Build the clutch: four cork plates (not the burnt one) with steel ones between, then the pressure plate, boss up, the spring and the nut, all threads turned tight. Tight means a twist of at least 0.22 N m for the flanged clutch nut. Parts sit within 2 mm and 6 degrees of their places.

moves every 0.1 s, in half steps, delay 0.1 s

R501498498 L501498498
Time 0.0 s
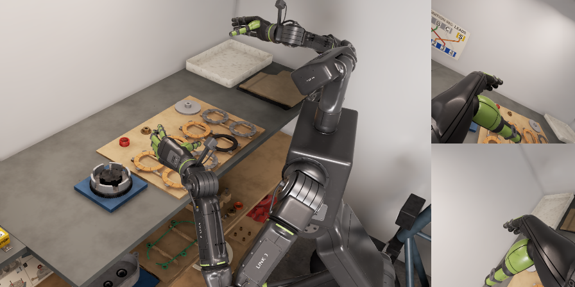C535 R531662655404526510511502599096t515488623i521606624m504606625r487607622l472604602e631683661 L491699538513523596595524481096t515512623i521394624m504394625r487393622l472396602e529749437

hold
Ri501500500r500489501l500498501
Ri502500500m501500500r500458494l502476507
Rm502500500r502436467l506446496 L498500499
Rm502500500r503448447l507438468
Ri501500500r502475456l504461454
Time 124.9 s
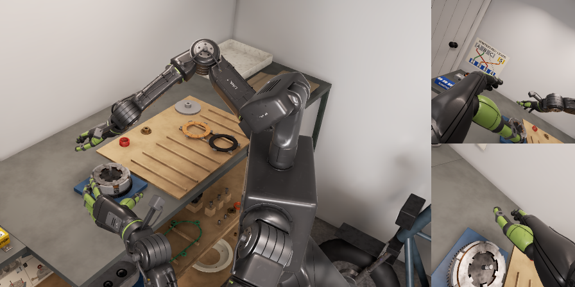C535 R429742567500600500417500556032t566596577i524639601m504648608r482632609l459606599e507664597 L457699478497523597597524498096t515512623i521394624m504394625r487393622l472396602e511749386

Rt497485511i492461526m499454520r501480511l501493505
Rt486471516i491428527m500413500r504430513l506463513
Rt474459509i495421515m502409464r507405480l515430494
Rt467457496i499447502m502442454r506425454l516432467
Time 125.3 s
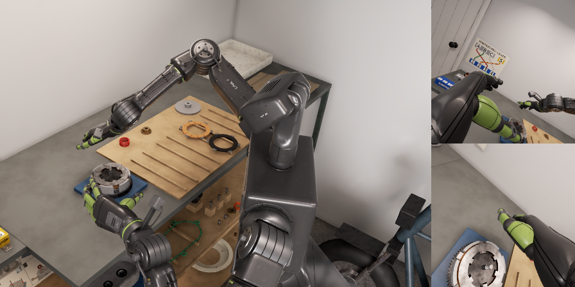C535 R429742567500600500417500556000t553583588i517590628m504580622r485594620l463595602e507664597 L457699478497523597597524498096t515512623i521394624m504394625r487393622l472396602e511749386

Rt474470493r504468452l507459460
Rt486484494i499495499m501497490l504489474
Ri500499500m501499494r500500492l504499493
R504500502t497497498i500495499m500500495r500500497l501500495
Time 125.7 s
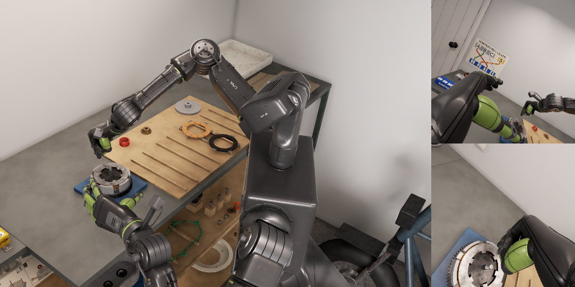C535 R429742567500600500417500556000t524547581i516553626m506544579r490540568l476538564e507664597 L457699478497523597597524498096t515512623i521394624m504394625r487393622l472396602e511749386

R519504508m500500496
R534508516
R551514527t499499500
R563522532
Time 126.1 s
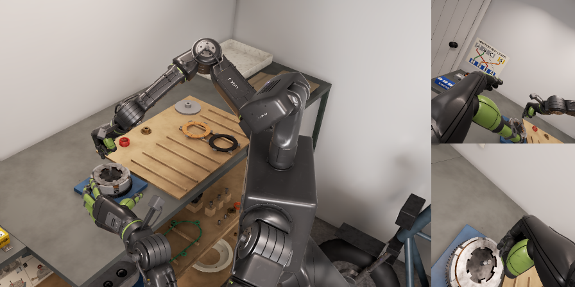C535 R434744569500600500417500556000t521545580i517548625m506544575r490540566l477538560e511664601 L457699478497523597597524498096t515512623i521394624m504394625r487393622l472396602e511749386

R548532524
R525540512
R509536504
R502524501
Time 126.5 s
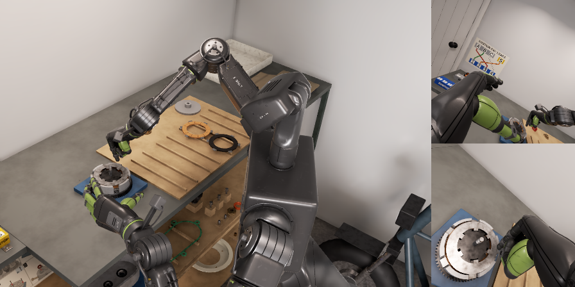C535 R442752574500600500417500556000t521544580i517548625m506544574r490540566l477538560e514668605 L457699478497523597597524498096t515512623i521394624m504394625r487393622l472396602e511749386

R503510499
hold
hold
hold
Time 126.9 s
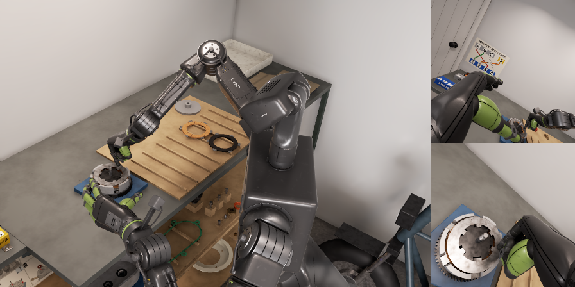C535 R442754574500600500417500556000t521544580i517548625m506544574r490540566l477538560e513668605 L457699478497523597597524498096t515512623i521394624m504394625r487393622l472396602e511749386

R498498499
R496500498
R499502497
R502500496i500499500
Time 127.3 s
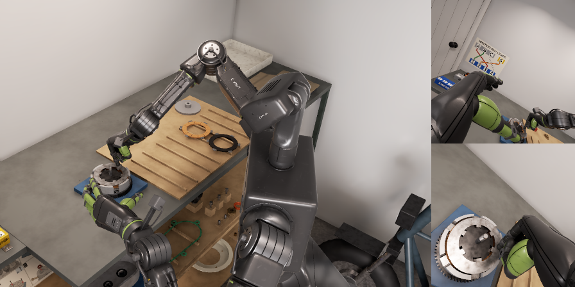C535 R442754574500600500417500556000t521544580i517548625m506544574r490540566l477538560e513668605 L457699478497523597597524498096t515512623i521394624m504394625r487393622l472396602e511749386

R502502496i500499500
R501502498
Ri500501500
Ri500501500
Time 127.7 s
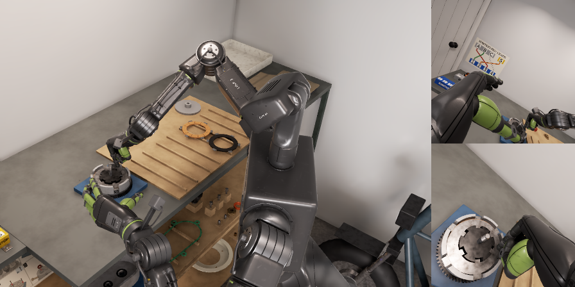C535 R442755573500600500417500556000t521544580i517547624m506544574r490540566l477538560e512669604 L457699478497523597597524498096t515512623i521394624m504394625r487393622l472396602e511749386

hold
Ri500499500
R503496499i500498500
R503482499i500499500
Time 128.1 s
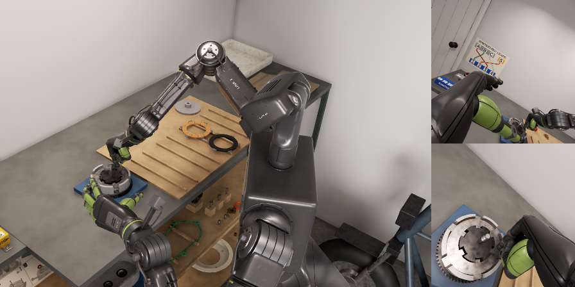C535 R442755573500600500417500556000t521544580i517548624m506544574r490540566l477538560e512668604 L457699478497523597597524498096t515512623i521394624m504394625r487393622l472396602e511749386

R501464498i500501500
R496450498
R491446496
R469458485i500502501
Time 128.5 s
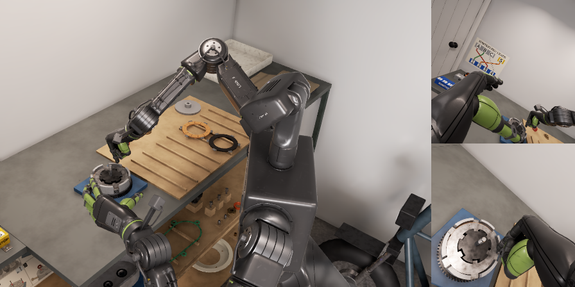C535 R441747573500600500417500556000t521544580i518546624m506544574r490540566l477538560e515664604 L457699478497523597597524498096t515512623i521394624m504394625r487393622l472396602e511749386

R449476473i500502501
R449490473
R463492480
R482494491
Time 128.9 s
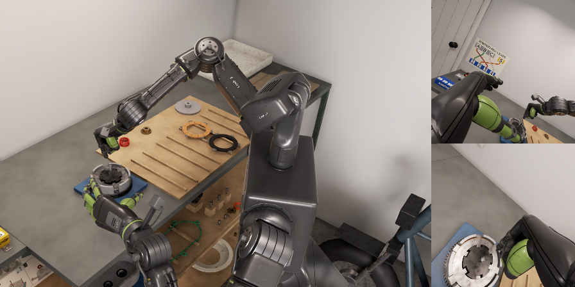C535 R431743568501600500417500556000t521544580i518548625m506544574r490540566l477538560e508663597 L456700478497523597597523498096t515512623i521394624m504394625r487393622l472396602e511749386

hold
hold
hold
hold
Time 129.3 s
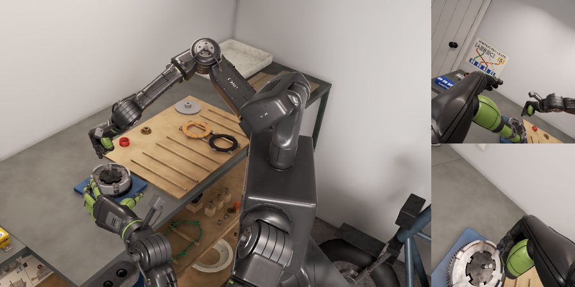C535 R430742567500600500417500556000t521544580i518548625m506544574r490540566l477538560e507663596 L457699478497523597597524498096t515512623i521394624m504394625r487393622l472396602e511749386

Rt500500508i499509502m500500504
Rt498492529i500528504m499505522
Rt496467543i502542503m499528544l501500500
Rt495449534i505548498m500552544
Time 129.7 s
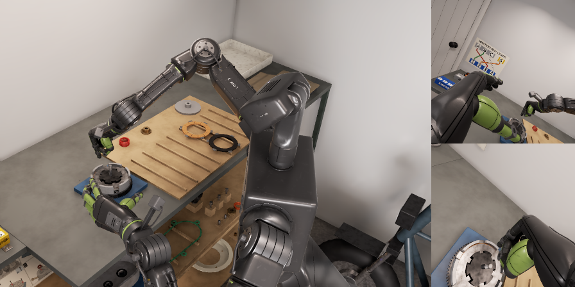C535 R430742567500600500417500556006t519537608i517569629m505548598r490540566l478538560e507663596 L457699478497523597597524498096t515512623i521394624m504394625r487393622l472396602e511749386

Rt497454516i505533497m501552528l501501500
Rt498471501i505522495m502538508
Rt499488498m501518500
hold
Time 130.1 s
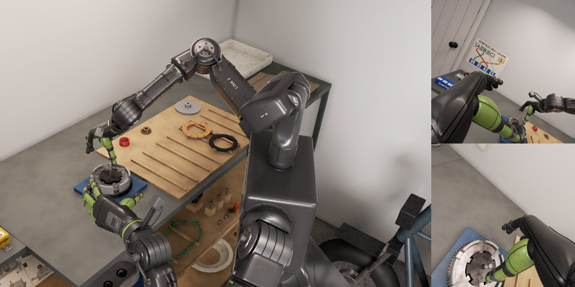C535 R430742567500600500417500556096t515490624i523601626m506603626r490540566l478539560e507663596 L457699478497523597597524498096t515512623i521394624m504394625r487393622l472396602e511749386

hold
Rt500499500m500501500
hold
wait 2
R504498502501500503500t500501500i500502499m500498500
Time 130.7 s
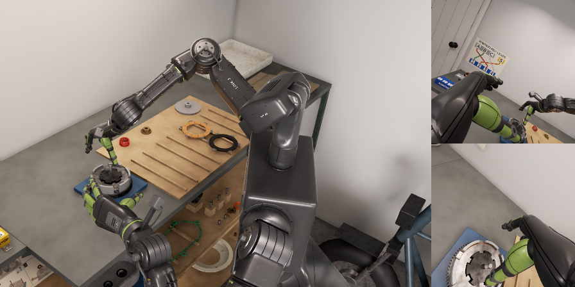C535 R430742567500600500417500556096t515488623i524601626m506606625r490540566l478539560e507663596 L457699478497523597597524498096t515512623i521394624m504394625r487393622l472396602e511749386

R510494513504500506500t500511501i500491499m500487500
R519488527506500511500t500515501
R533482546512500518500t500515501i500492499m500488500e541498536
R542478560518502525500t500513500i500490499m500488500e555502546
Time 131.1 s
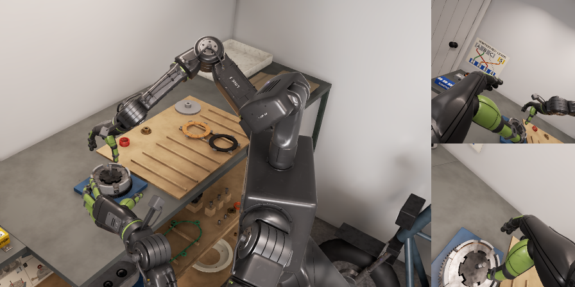C535 R433740573492600506417490556076t515502624i523592625m506594625r490540566l478539560e513662601 L457700478497523597597523498096t515512623i521394624m504394625r487393622l472396602e512749386

R547476569520502530500t500513500i500487500m500488500e565508552
R551474571522500531500t500513500i500487500m500488500
R550474572522500531500t500512500i500488500m500488500
R550476572522500531500t500510500i500488500m500488500
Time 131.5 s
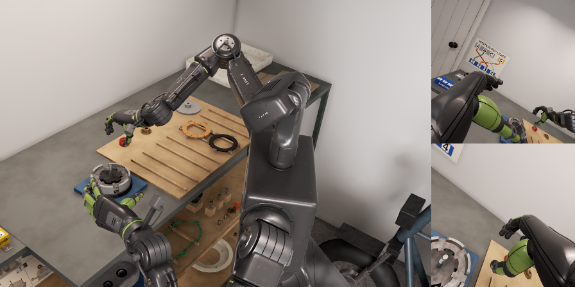C535 R443735589470593521423463553046t515517624i523577625m506579625r490540566l478539560e528666613 L457699478497523597597524498096t515512623i521394624m504394625r487393622l472396602e512749386

R550476572522500531500t500509500i500490500m500489500
R549476570522502531500t500502500i500496500m500495500
R542482560516502524500t500503500i500497500m500496500
R534488549511500515500i500499500m500499500
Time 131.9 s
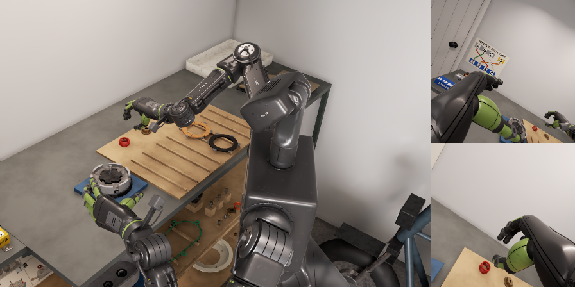C535 R452730605451580534434441546030t515523624i523568625m506569625r490540566l478539560e547679624 L457699478497523597597524498096t515512623i521394624m504394625r487393622l472396602e512749386

R530492543509500510500t501512497i500494499m500494498r500500498l501500498
R531494541507500509500t500505499i500498499m500498499r500500499l501500499
R532498539t500500501i500501500m500500501r500500501e584672495
R532504539500500500500t499495502r500500501l500500501e570656477
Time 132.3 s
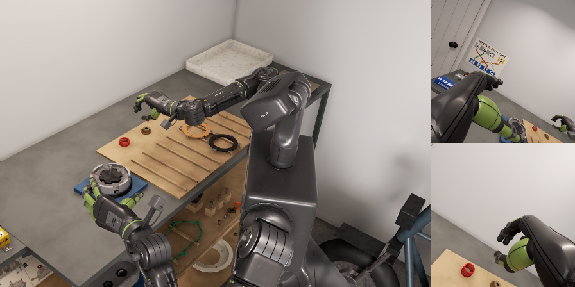C535 R458729614446576537438434543021t515530623i523565624m506566624r490540565l479539559e565708626 L457699478497523597597524498096t515512623i521394624m504394625r487393622l472396602e511749386

R534508544499502497500t500497501
R532506543497502497500
R542516552492500488500
R554526563485500479500
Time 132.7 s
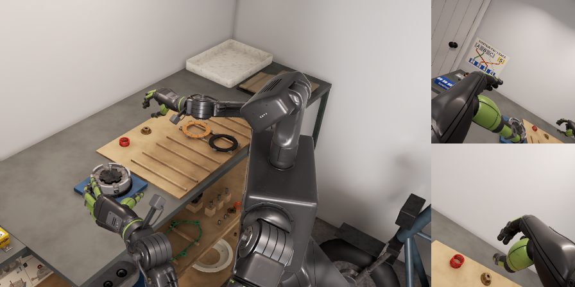C535 R466731625450579535435439546026t515527625i523567625m506567626r490540566l479539560e578726620 L457699478497523597597524498096t515512623i521394624m504394625r487393622l472396602e512749386

R560532570479502472500
R557532567478500469500
R554534563478500469500
R552534562479500468500
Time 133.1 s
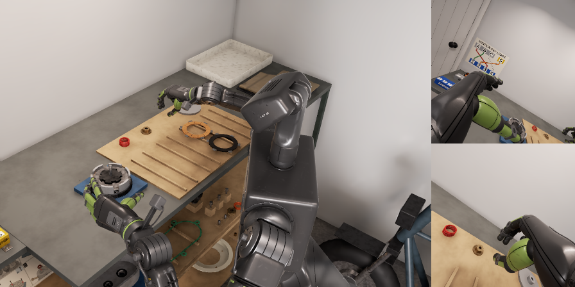C535 R479740639469593521425463554026t515527625i523567625m506567626r490540566l479539560e586728616 L457699478497523597597524498096t515512623i521394624m504394625r487393622l472396602e512749386

R552534562479500468500
R550536562478500469500
R549542559481502473500e499480508
R545548555485502479500e502484505
